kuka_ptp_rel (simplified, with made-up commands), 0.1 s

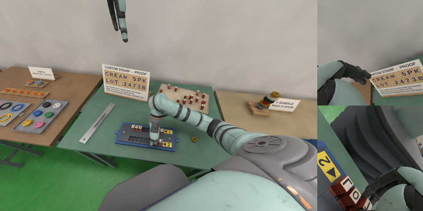R joints 31 32 -35 114 130 -130 -43, 297 -98 48, 9 16 -98, -89 46 -1, 13, tips 12 27 104, 19 52 105, 5 52 105. L joints 143 31 -96 77 -101 93 -134, 461 -74 471, 0 0 -100, -100 0 0, 81, tips 13 10 103, 20 -89 104, 5 -89 105. Torso joints 297. Base. Head -23 47. Camera 103 -33 571, 58 -26 -77, -39 -92 3

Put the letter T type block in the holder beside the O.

R: PTP_REL {A1 -1.14, A2 -0.14, A3 1.06, A4 -0.06, A5 -0.07, A6 0.21, A7 -1.68}
R: GRIP(0.2)
L: PTP_REL {A1 0.00, A2 -0.05, A3 0.00, A4 -0.06, A5 0.00, A6 0.01, A7 -0.02}
